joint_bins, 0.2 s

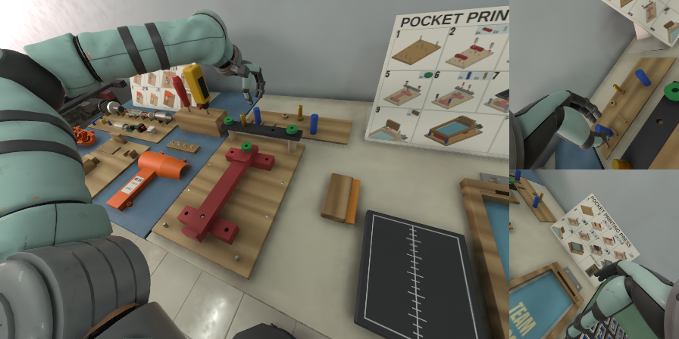R joints 108 91 -62 106 124 -89 51, 539 -272 1085, 0 0 -100, 94 34 0, 81, tips 13 -10 103, 18 89 104, 3 90 105. L joints 135 94 -116 101 104 -59 51, 596 381 1000, 6 4 -100, -100 0 -6, 24, tips 12 -21 105, 20 -57 105, 6 -58 105. Torso joints 144. Base. Head 36 35. Camera 200 52 1252, 49 49 -72, 57 -81 -15

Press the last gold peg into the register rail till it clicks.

128 129 128 129 128 128 128 255 128 128 128 128 128 128 128 128 128 114 97 133 97 139 137 122 78 128 128 128 128 128 128 128 128 128 128 128 128 128 128 128
